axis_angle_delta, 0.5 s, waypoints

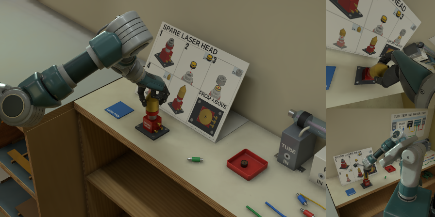R 513 -405 126, 1 0 -100, 55 -83 0, 39, tips 14 20 124, 24 74 125, 6 73 125, -10 42 57, -22 42 51. Base. Camera -966 -790 1222, 78 18 -59, 24 -97 1

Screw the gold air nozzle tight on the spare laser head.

position: 0.1 0.1 0.1; rotation: -0.11 0.03 0.99 4.5; gripper: 4.5; thumb: 0.0 -0.4 0.0; index: 0.0 0.4 0.1; middle: 0.0 0.3 0.0; ring: 0.0 0.0 0.0; little: 0.0 0.0 0.0
base: 0.0 0.0 0.0
